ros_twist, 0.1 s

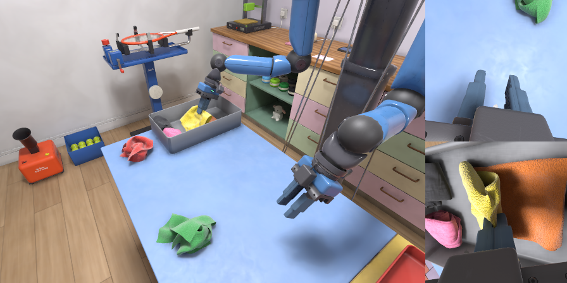R 400 -392 71, 47 0 -88, -88 0 -47, 4. L 525 212 141, 50 -18 -85, -35 -94 0, 28. Base. Camera 850 402 607, -42 -66 -62, -83 56 -3

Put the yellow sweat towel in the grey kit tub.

right_twist: {linear: {x: -0.029, y: -0.008, z: -0.033}, angular: {x: -0.01, y: 0.21, z: 0.00}}
right_gripper: {position: 0.006}
left_twist: {linear: {x: 0.000, y: 0.000, z: 0.000}, angular: {x: 0.00, y: 0.00, z: 0.00}}
left_gripper: {position: 0.028}
cmd_vel: {linear: {x: 0.000, y: 0.000}, angular: {z: 0.00}}
